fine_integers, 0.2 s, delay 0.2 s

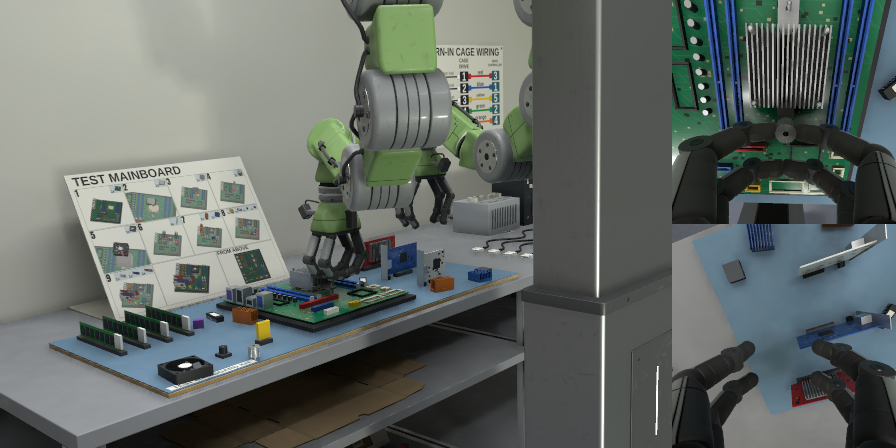R 492 -334 980, 0 0 -100, 26 97 0, 56, tips 19 -36 146, 18 36 147, -18 36 147, -18 -36 147. L 446 -26 914, 2 1 -100, 2 -100 0, 11, tips 18 15 130, 18 -13 131, -18 -6 127, -18 6 127. Base. Camera -613 968 1258, 72 -68 -16, -69 -72 -4
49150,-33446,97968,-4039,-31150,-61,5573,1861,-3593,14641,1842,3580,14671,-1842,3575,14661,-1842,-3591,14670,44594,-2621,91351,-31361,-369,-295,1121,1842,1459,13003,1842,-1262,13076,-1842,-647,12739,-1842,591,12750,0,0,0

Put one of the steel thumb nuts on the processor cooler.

49145,-33440,97973,-4040,-31153,-57,5600,1861,-3553,14649,1842,3611,14674,-1842,3607,14665,-1842,-3622,14674,44668,-2590,90666,-31355,-366,-304,0,1842,731,12627,1842,132,12279,-1842,11,12373,-1842,-67,12381,-12,5,0
